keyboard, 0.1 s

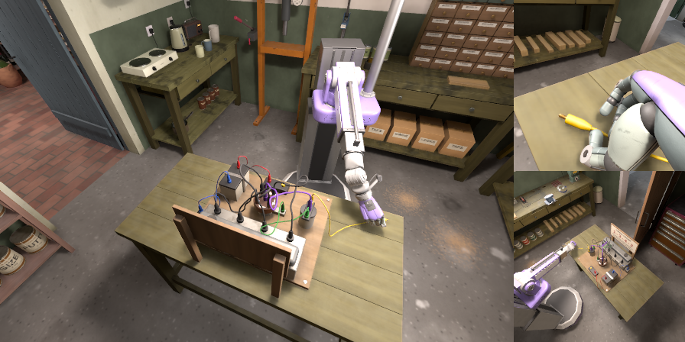R 504 903 562, 42 90 7, 17 0 -99, 7, tips 18 29 104, 18 66 105, 6 36 87, -9 32 79, -18 32 71. Base. Camera 1762, -2 72 69, 100 2 0

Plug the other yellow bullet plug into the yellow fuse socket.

> d7 f7 w1 j1
